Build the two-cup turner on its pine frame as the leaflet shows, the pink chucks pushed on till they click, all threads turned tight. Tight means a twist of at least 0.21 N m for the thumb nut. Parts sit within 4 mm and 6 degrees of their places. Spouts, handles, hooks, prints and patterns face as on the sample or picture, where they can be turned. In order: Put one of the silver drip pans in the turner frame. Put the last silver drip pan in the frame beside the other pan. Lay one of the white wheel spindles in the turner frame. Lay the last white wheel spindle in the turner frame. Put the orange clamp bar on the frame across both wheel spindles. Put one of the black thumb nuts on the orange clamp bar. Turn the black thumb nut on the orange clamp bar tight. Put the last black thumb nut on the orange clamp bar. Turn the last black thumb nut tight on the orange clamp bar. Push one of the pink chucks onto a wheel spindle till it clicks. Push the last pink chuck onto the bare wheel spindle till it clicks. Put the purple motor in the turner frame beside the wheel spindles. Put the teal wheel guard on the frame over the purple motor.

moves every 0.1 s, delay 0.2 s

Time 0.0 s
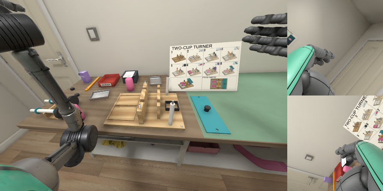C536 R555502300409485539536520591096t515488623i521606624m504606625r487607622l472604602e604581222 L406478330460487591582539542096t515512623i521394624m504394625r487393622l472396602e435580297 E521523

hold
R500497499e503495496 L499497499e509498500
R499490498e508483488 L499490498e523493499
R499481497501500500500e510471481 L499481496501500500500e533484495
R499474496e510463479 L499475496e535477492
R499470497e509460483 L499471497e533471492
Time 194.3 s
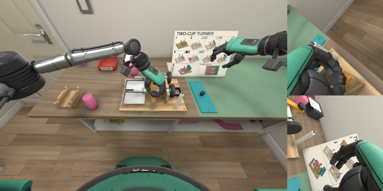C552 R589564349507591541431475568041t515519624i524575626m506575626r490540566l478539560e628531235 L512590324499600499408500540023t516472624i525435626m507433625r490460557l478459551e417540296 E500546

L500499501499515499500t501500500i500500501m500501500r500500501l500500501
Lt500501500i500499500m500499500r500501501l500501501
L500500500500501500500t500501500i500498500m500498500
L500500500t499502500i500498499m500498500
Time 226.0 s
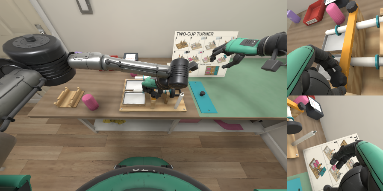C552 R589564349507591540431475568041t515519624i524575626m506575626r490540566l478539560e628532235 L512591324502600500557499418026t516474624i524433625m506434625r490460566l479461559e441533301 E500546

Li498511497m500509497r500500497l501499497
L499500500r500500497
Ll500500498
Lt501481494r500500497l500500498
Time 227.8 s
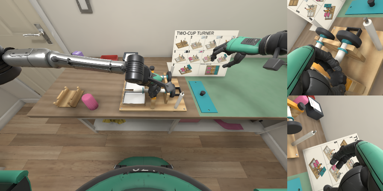C552 R589563349507591540431475568041t515519624i524575626m506575626r490540566l478539560e628531234 L512591323501600499436500423022t517471624i524435625m506434625r490458556l478458551e412527293 E500546

L499499500501541499500
L499499500500542500500e505528504
L499499500500546500500
L499499500500541499500t498475491r500499499
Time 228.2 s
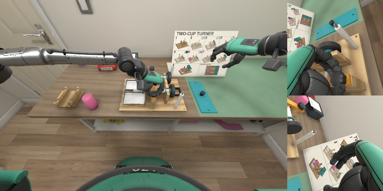C552 R589564349507591540431475568041t515519624i524575626m506575626r490540566l478539560e628531235 L512591324501600500404501473022t517471624i524434625m505434625r490458556l478458551e409528292 E500546

L499499499500530499500
L499499499500492500500
Lt493475491i498518495
L499499499
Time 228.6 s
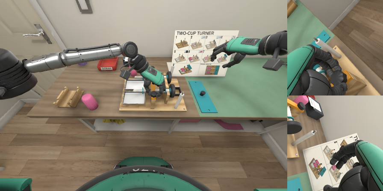C552 R589564349507591540431475568041t515519624i524575626m506575626r490540566l478539560e628531234 L512591324502600500403502526021t521471624i524433625m505435625r490457556l478458551e414538294 E500546

hold
hold
L499499500500506500500t497474490m501514494
L499499500500513500500t497472489i497517494
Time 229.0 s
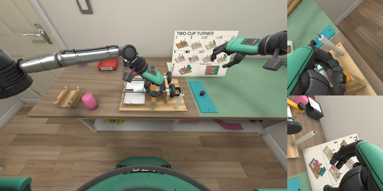C552 R589563349507591540431475568041t515519624i524575626m506575626r490540566l478539560e628531235 L512591324502600500401502510022t517471624i525434626m505434625r490457556l478458551e412536294 E500546

L500500500500516500500t496473489
L500499500500516500500e511501505
L499499499500511500500
Lt492472489
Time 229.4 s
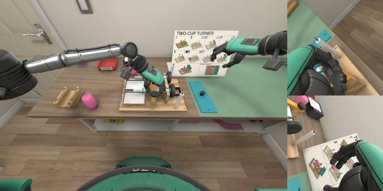C552 R589564349507591540431475568041t515519624i524575626m506575626r490540566l478539560e628531234 L512591324502600500403502523022t519471624i524434626m506435625r490457556l478458551e414538294 E500546

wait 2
Lt495486495i499510497m500507497
Lt501500500i500501500m500501500
Lt500501500i500499500m500499500
Lt499502500i500499500m500498500
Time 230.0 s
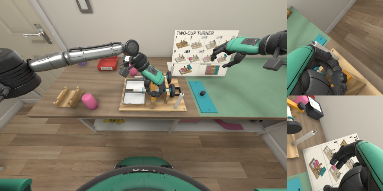C552 R589563349507591540431475568041t515519624i524575626m506575626r490540566l478539560e628531234 L512591324502600500405502531022t520471624i524433626m506435625r490457556l478458551e416538295 E500546

Lt499502500i500498500m500498500
Lt499503500i500498500m500498500
Lt498507500i500493499m501493499r500501504l500501503
Lt496506500i500495499m501492499
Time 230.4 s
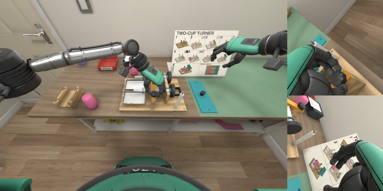C552 R589563349507591540431475568041t515519624i524575626m506575626r490540566l478539560e628531234 L512591324502600500405502532028t520474624i524430626m506432625r490457556l478458551e416538295 E500546

Lr500502507l501502506
Lt497502500m500499500
L500498500r500500504l500500503
L500494500m500502501r500500502l500500502
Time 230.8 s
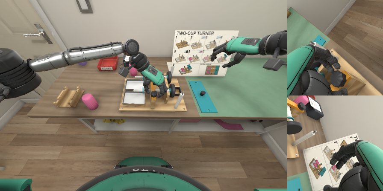C552 R589563349507591540431475568041t515519624i524575626m506575626r490540566l478539560e628531234 L512591324502600499405502532040t517480624i524425625m507424625r490459561l478460555e416538295 E500546

L500486500t499501500r500500502l500500502
L500479500
L500478500
L500482500r500501501
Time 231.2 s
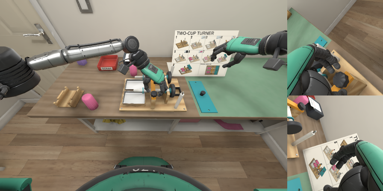C552 R589563349507591540431475568041t515519624i524575626m506575626r490540566l478539560e628531234 L512587324502600500405502532040t516481624i524425625m507426625r490459565l478461559e416537295 E500546

L500489500500500501500
hold
hold
hold
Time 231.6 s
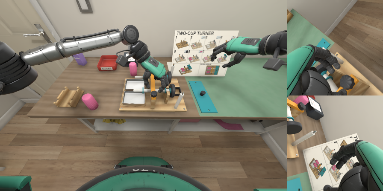C552 R589563349507591540431475568041t515519624i524575626m506575626r490540566l478539560e628531235 L512581324501600500405501532040t515481624i524425625m507426625r490460566l478461559e416534295 E500546

L498496503502499500500t500506501i499494501m500493500
L496492509504497500500t500512501i499489501m500488500
L491489520507495499500t500516500i500484500m500483500
L487488530510493499500t500514500i500487500m500487500e490490495
L482491538513492500500i500492499e490489495
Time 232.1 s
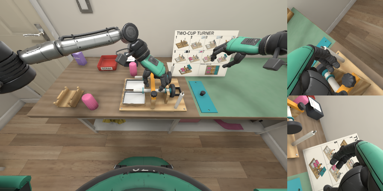C552 R589563349507591540431475568041t515519624i524575626m506575626r490540566l478539560e628531234 L511579326501600502405500530051t515486625i524420626m507420626r490460566l478461559e415533295 E500546

L481494543515491500500e492492496
L480499545515490500500e492497496
L480501546516489500500e492499496
L480504545516490500500e494500497
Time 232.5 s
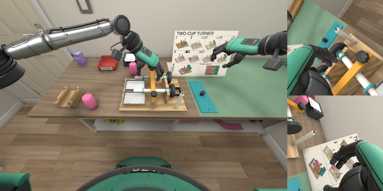C552 R589563349507591540431475568041t515519624i524575626m506575626r490540566l478539560e628531235 L505576341500598519402496519077t515500625i524407625m507407626r490460566l478461559e412530294 E500546

L480506546516490500500e496502498
L481508546515490500500e497503498
L481510545515490500500e500505500
L482512545516490500500e502506501
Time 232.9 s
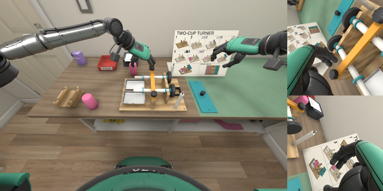C552 R589563349507591540431475568041t515519624i524575626m506575626r490540566l478539560e628531234 L496577361496592540400494504078t515500625i524407625m507407626r490460566l478461559e410529292 E500546

L482514544516490500500e504508502
L482518543516490500500e506511503
L482519542516491499500e508513505
L485522538515492499500
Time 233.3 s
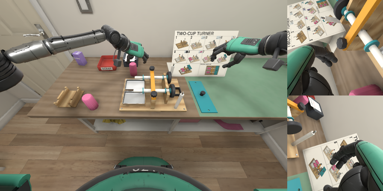C552 R589564349507591540431475568041t515519624i524575626m506575626r490540566l478539560e628531235 L488582380489581557401495488078t515500625i523407625m507407626r490460566l478461559e411532293 E500546

L487522533513492500500
L492519523509494500500
L496513513506496500500
L498507505504498500500
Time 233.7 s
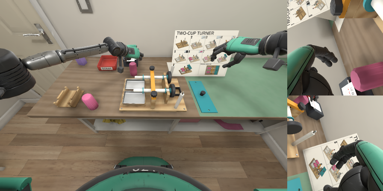C552 R589563349507591540431475568041t515519624i524575626m506575626r490540566l478539560e628531234 L481589396481569570403499475078t515500625i523407625m507407626r490460566l478461559e414538294 E500546

hold
L500500500
hold
hold
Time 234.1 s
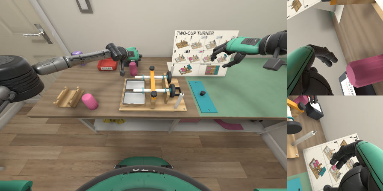C552 R589563349507591540431475568041t515519624i524575626m506575626r490540566l478539560e628531234 L479593400478564573404500472078t515500625i523407625m507407626r490460566l478461559e416541295 E500546

hold
hold
L501499499
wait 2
L500500500
hold
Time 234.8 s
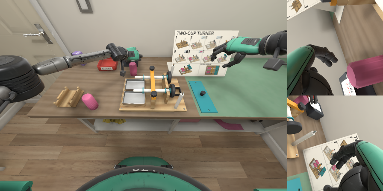C552 R589563349507591540431475568041t515519624i524575626m506575626r490540566l478539560e628531234 L480593400478564573404500472078t515500625i523407625m507407626r490460566l478461559e416541295 E500546

L500504500
L500510500
L500516500t500496500i500504501m500503500
L499520500499500500500
L499521500i500503500
L500521500t500493501i500504500m500503500
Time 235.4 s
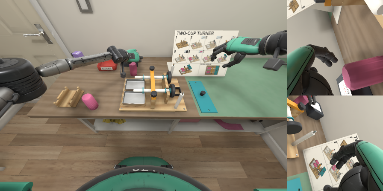C552 R589563349507591540431475568041t515519624i524575626m506575626r490540566l478539560e628531235 L480597400478564573404500472077t515499625i523408625m507408626r490460566l478461559e417543295 E500546

L500518500t500499500i500499500m500501500
L500516500t500493500i500502500m500504499
L500510500t500502499i500499500m500499500
L500505499
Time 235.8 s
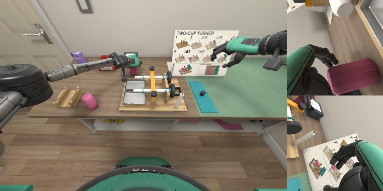C552 R589563349507591540431475568041t515519624i524575626m506575626r490540566l478539560e628531234 L480605400478565573404500472067t515493625i523412626m507411626r490460566l478461559e419548295 E500546

hold
hold
Lt500495500i500503500m500505500
L500500500
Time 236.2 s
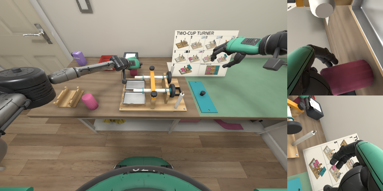C552 R589563349507591540431475568041t515519624i524575626m506575626r490540566l478539560e628531234 L480608400479565573404500472069t515495624i523411626m507411626r490460566l478461559e419549295 E500546

Lt500494500i500503500
Lt500495500i500504500m500505500
Lt500495500m500505500
Li500503500m500505500
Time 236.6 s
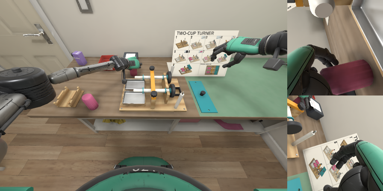C552 R589563349507591540431475568041t515519624i524575626m506575626r490540566l478539560e628531234 L480608400478565573404500472060t515490624i523414626m507415626r490460566l478461559e419549295 E500546

Lt500496500i500504500m500506500
Lt500501500i500504500m500501500
Li500504500
Lt500487498i500504499m499506498r500500499
Lt502472495i499510498m499513496r500500497l501500498
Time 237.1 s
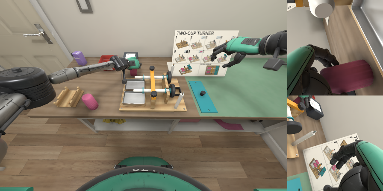C552 R589563349507591540431475568041t515519624i524575626m506575626r490540566l478539560e628531234 L480608400478565573404500472052t515487624i523419626m507421626r490460566l478461559e419549295 E500546

Lt503462490i499515497m499518495
Lt503465491i499516498r500500497l501499497
Lt503464490i499519497m500519495r500500497
Ll501500498
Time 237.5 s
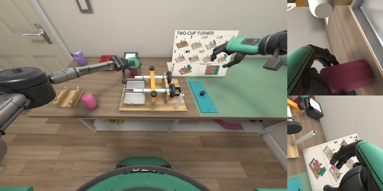C552 R589563349507591540431475568041t515519624i524575626m506575626r490540566l478539560e628531234 L480608400478565573404500472049t515484624i523419625m506422625r490460564l479460558e420549295 E500546

Lr500500497l500500498
hold
L500496500r500499497l500500498
L500491500
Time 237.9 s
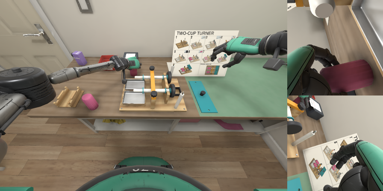C552 R589563349507591540431475568041t515519624i524575626m506575626r490540566l478539560e628531234 L480608400478565573404500472048t515485624i524420625m506423625r490460560l479460555e420549295 E500546

L498485500499498497500r500499498l500499498
L495483499496495492500e492489499
L491484498493493488500e489489497
L489485496492493486500r500499499l500499498
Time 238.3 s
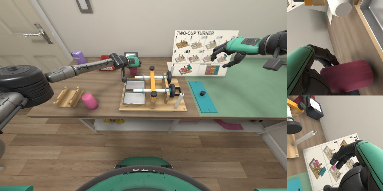C552 R589563349507591540431475568041t515519624i524575626m506575626r490540566l478539560e628531234 L479604400479566572405502470048t515485624i524420625m507423625r490459558l478459553e418548295 E500546

L488487493492492485500
L488488491492492485500
L488490489491492486500r499499499
L489492489491492486500
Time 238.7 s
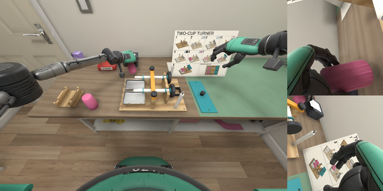C552 R589563349507591540431475568041t515519624i524575626m506575626r490540566l478539560e628531234 L475599398486577562410517459048t515485624i524420625m507423625r490458557l478458551e413545293 E500546

L489492488491491485500
L489494487492491485500
L490494487492492485500
L490495487492492485500
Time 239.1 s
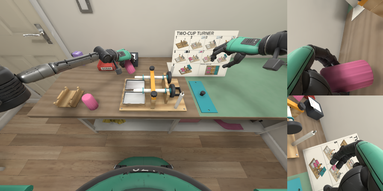C552 R589563349507591540431475568041t515519624i524575626m506575626r490540566l478539560e628531234 L471596392496586550421529445048t515485624i524420625m507423625r489458556l478458550e406545289 E500546

L490496486491492485500
L491496486491492486500
L492497485491492486500
L492498485492492485500
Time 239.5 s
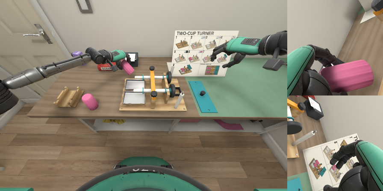C552 R589563349507591540431475568041t515519624i524575626m506575626r490540566l478539560e628531234 L467594386510591540435537433048t515485624i524420625m507423625r489458556l478458550e399546284 E500546

L491499484492492485500
L492500484492492485500
L493501484491492485500t504463489i498518497r500499500e488500487
L495502484491492485500
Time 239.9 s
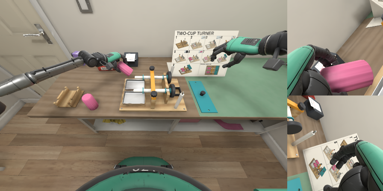C552 R589563349507591540431475568041t515519624i524575626m506575626r490540566l478539560e628531234 L465594380525591532452540422048t515485624i524420625m507423625r489458556l478458550e393548278 E500546

L495503484491492486500
L496505484491492486500
L497506484492492485500
L500507484492492485500
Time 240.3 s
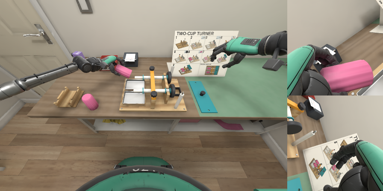C552 R589564349507591540431475568041t515519624i524575626m506575626r490540566l478539560e628531235 L463595373541588524470538412048t515484624i524420625m507422625r490457556l478458550e389549273 E500546

L501509485491491485500
L503510487491491485500
L503510489493493487500
L504508492495495490500
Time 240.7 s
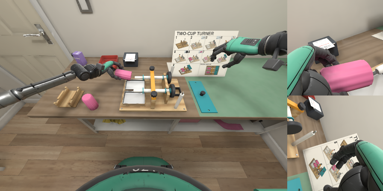C552 R589564349507591540431475568041t515519624i524575626m506575626r490540566l478539560e628531235 L463598367556580520489531406048t515484624i524420625m507422625r490457556l478458550e385552267 E500546

L503505496496497494500
hold
L500500500
hold
